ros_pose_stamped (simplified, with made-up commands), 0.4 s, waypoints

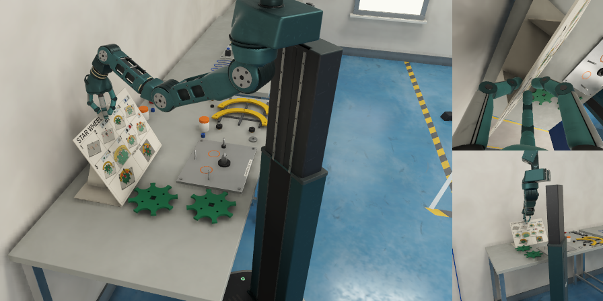R 359 -530 261, -6 7 -100, -71 70 9, 18, tips 0 -19 152, 14 8 152, -15 8 152. Base. Camera 739 900 1053, -45 -70 -56, -85 53 2
pose: {position: {x: 0.3589, y: -0.5302, z: 0.2611}, orientation: {x: 0.387, y: -0.921, z: -0.042, w: 0.015}}
gripper: {position: 0.0183}
thumb: {thumb_x: 0.0000, thumb_y: -0.0190, thumb_z: 0.1524}
index: {index_x: 0.0144, index_y: 0.0083, index_z: 0.1520}
middle: {middle_x: -0.0145, middle_y: 0.0084, middle_z: 0.1523}
base: {forward: 0.0000, left: 0.0000, turn_left: 0.000}

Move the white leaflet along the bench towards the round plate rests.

pose: {position: {x: 0.3738, y: -0.5451, z: 0.2506}, orientation: {x: 0.387, y: -0.921, z: -0.039, w: 0.014}}
gripper: {position: 0.0180}
thumb: {thumb_x: 0.0000, thumb_y: -0.0176, thumb_z: 0.1522}
index: {index_x: 0.0145, index_y: 0.0085, index_z: 0.1520}
middle: {middle_x: -0.0147, middle_y: 0.0088, middle_z: 0.1524}
base: {forward: -0.0001, left: 0.0000, turn_left: 0.000}
